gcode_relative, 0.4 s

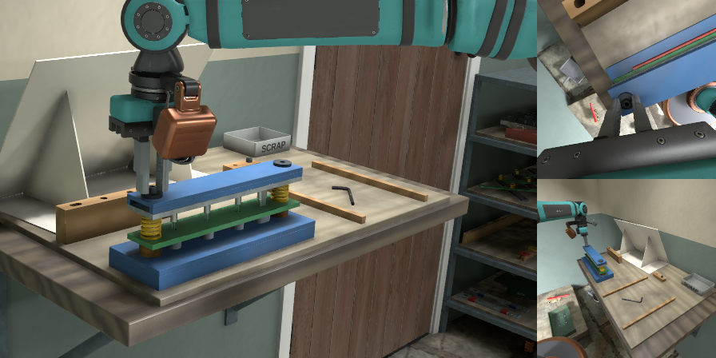R 315 596 146, 0 0 -100, 21 -98 0, 19. Base. Camera -734 896 493, 87 -39 -29, -39 -92 7

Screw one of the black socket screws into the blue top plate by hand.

G91 G1 X0.4 Y-0.3 Z0.2 A0.0 B0.0 C1.3 S0.0
